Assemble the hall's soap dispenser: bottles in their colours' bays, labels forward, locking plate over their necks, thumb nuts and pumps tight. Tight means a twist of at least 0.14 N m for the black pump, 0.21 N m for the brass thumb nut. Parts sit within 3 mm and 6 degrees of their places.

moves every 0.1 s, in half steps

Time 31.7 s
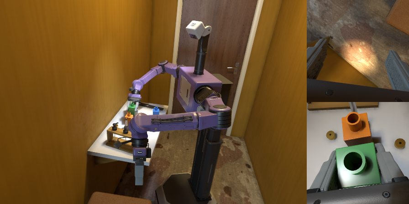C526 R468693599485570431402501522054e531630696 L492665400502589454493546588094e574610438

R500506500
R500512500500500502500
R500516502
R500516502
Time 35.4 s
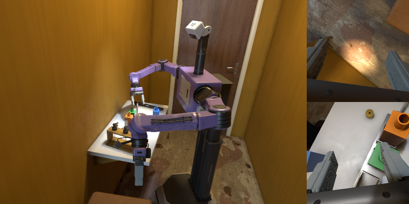C526 R483683607525581447411498455070e528626695 L492665400502589454493546588094e574610438

R606516525519398512500
R602522526516400515500
R598524527514402517500
R592522526512406518500e493500495
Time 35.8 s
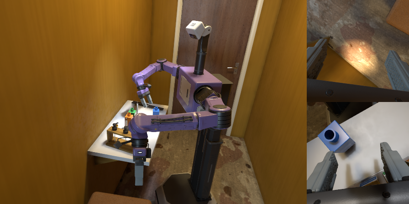C526 R502687612541589478455498411070e526625693 L492665400502589454493546588094e574610438

R579520523508416517500
R557514516505438513500
R535508511504462507500
R515504505503482503500
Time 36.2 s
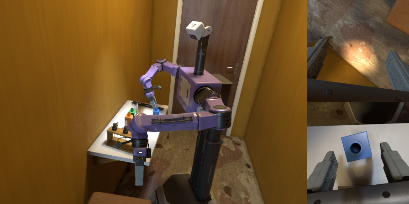C526 R513689615537593498495500400070e525625693 L492665400502589454493546588094e574611438

hold
hold
hold
R504512499
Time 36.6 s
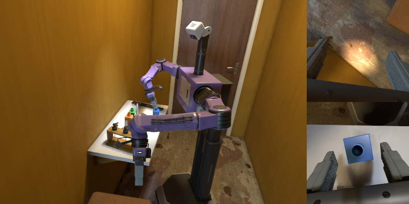C526 R514690615537593500498501400070e525625693 L492665400502589454493546588094e574611438

R508528500500498498500
R513550501
R515564501498498498500
R516568500
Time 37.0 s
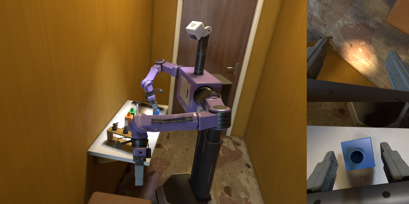C526 R516697615538593500499500400070e524627692 L492665400502589454493546588094e574611438

R515560501
R510544500
R506530501
hold
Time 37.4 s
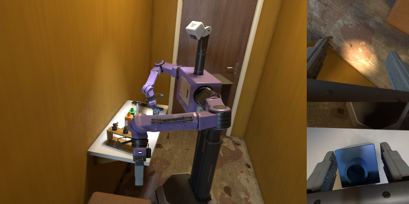C526 R518707615538593499499500400070e523629691 L492665400502589454493546588094e574611438

R502506500
hold
hold
hold
R500500500500500500460
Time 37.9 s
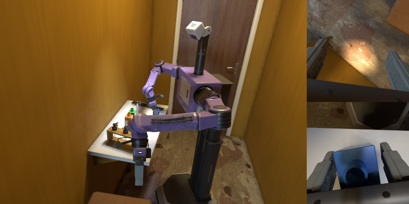C526 R518707615538593499499500400070e523629691 L492665400502589454493546588094e574611438

R500500500500500500460
R500500500500500500460
R500500500500500500490
R500500500500500500490
R500500500500500500490
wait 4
R500492500
R498480500500502500500
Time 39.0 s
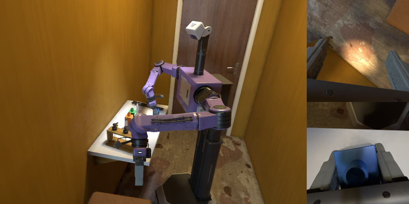C526 R518707615538593499499500400054e523629691 L492665400502589454493546588094e574611438

R494462501500510500500
R486446501500522500500
R469430501500546500500
R455420502500570500500
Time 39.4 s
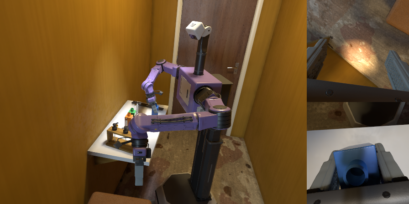C526 R516698615537593494486500401054e527627694 L492665400502589454493546588094e574611438

R439422503500588500500
R430432506500596498500
R415450507500600498500
R408468508500602500500
